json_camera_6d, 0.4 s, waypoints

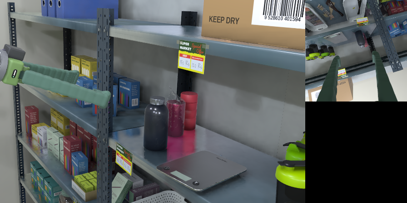R -162 -34 891, 70 18 69, -61 -37 71, 140. Camera 1844, 4 -96 -26
{"arm": {"position": [-0.162, -0.034, 0.891], "rotation": [-0.378, 0.914, 0.148, -0.607, -0.365, 0.706], "gripper": 0.140}}

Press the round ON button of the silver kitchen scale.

{"arm": {"position": [-0.152, -0.026, 0.895], "rotation": [-0.453, 0.855, 0.251, -0.529, -0.485, 0.696], "gripper": 0.100}}
